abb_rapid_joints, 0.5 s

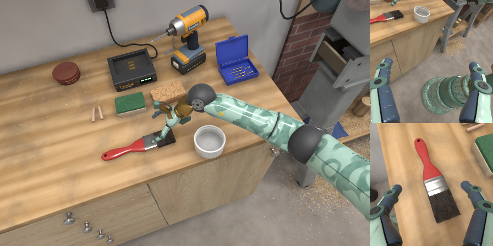R joints 38 43 -21 74 -111 57 -119, 536 -292 1000, 65 35 -68, 47 -88 0, 68, tips 0 -40 97, 0 39 97. L joints 44 36 -23 109 -77 86 -119, 366 62 1143, -7 -85 -52, -98 -3 19, 83, tips 0 50 96, 0 -49 97. Torso joints 478. Camera 283 -19 1571, 27 -47 -84, -90 -43 -5
T_ROB_R: MoveAbsJ [38.3,43.1,-21.0,73.6,-111.1,57.1,-119.1], vmax, fine, tool0;
T_ROB_R: g_MoveTo 67.7;
T_ROB_R: Set_thumb [0.0,-39.8,96.5];
T_ROB_R: Set_index [0.0,38.8,97.1];
T_ROB_L: MoveAbsJ [43.9,36.4,-23.3,108.9,-77.0,86.5,-118.9], vmax, fine, tool0;
T_ROB_L: g_MoveTo 83.2;
T_ROB_L: Set_thumb [0.0,49.7,96.4];
T_ROB_L: Set_index [0.0,-49.4,96.7];
Set_torso [478.3];

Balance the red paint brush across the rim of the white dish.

T_ROB_R: MoveAbsJ [41.2,37.2,-23.2,61.7,-110.8,52.2,-126.9], vmax, fine, tool0;
T_ROB_R: g_MoveTo 68.0;
T_ROB_R: Set_thumb [0.0,-39.9,96.5];
T_ROB_R: Set_index [0.0,39.4,97.3];
T_ROB_L: MoveAbsJ [43.8,36.4,-23.3,109.0,-76.9,86.5,-118.8], vmax, fine, tool0;
